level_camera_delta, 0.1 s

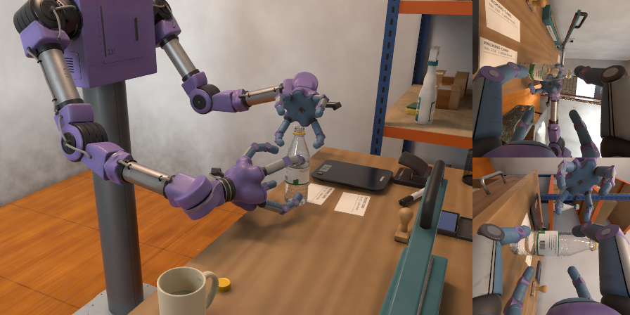R 128 434 1051, 80 3 60, 44 -71 -55, 116, tips 0 -68 179, 68 0 179, 0 68 179, -68 0 179. L 186 357 1216, -18 26 -95, 66 -68 -31, 127, tips 0 74 179, 73 0 179, 0 -73 179, -73 0 179. Camera 530, 0 35 94, 100 0 0

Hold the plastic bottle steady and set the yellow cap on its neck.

R477497473487496499499t500500500i500500500m500500500 L500500500500500500501t500500500
